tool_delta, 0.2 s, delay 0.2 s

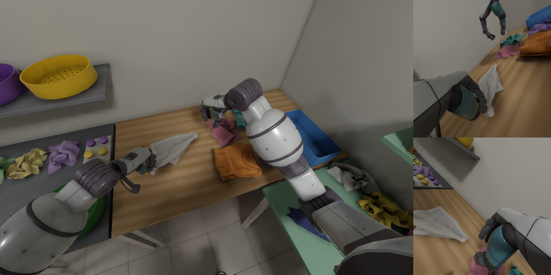R 20 523 517, -6 100 7, -62 -9 78, 35, tips 21 30 153, 30 86 155, 6 86 154. L -246 618 330, 2 99 15, -24 15 -96, 0, tips 24 -57 152, 30 -75 153, 8 -66 156. Base. Head -7 51. Camera 695, 0 78 63, 100 0 0

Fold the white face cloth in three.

R554500520503500500501t500500500i500500500m500500500 L482492490498501505500t501470485i499517493m499515492 B500500500
